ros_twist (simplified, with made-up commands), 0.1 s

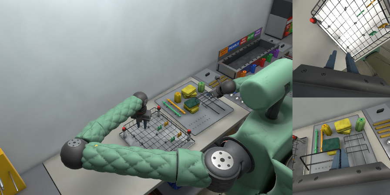R 651 -393 972, 70 -1 -71, -2 -100 -1, 3. L 669 174 1038, 1 1 -100, -81 -58 -1, 30. Base. Camera -216 740 2171, 62 -43 -66, -61 -79 -6

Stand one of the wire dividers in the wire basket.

right_twist: {linear: {x: 0.044, y: 0.215, z: 0.044}, angular: {x: 0.04, y: -0.71, z: 0.06}}
right_gripper: {position: 0.000}
left_twist: {linear: {x: 0.021, y: -0.237, z: 0.031}, angular: {x: -0.05, y: 0.04, z: -0.60}}
left_gripper: {position: 0.030}
cmd_vel: {linear: {x: 0.000, y: 0.000}, angular: {z: 0.00}}
